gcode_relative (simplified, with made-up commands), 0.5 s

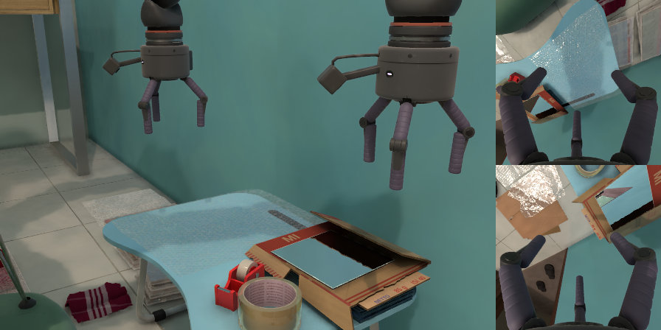R 578 -300 472, 0 0 -100, 0 100 0, 102. L 473 146 457, 0 0 -100, 0 100 0, 102. Camera 138 -648 649, 51 81 -30, 84 -54 0

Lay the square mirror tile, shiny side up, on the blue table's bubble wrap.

T1 G91 G1 X11.3 Y15.3 Z-32.0 A1.7 B-3.0 C-3.8 S53.1
T2 G91 G1 X37.6 Y-55.3 Z-27.3 A0.3 B-3.6 C-8.9 S55.7
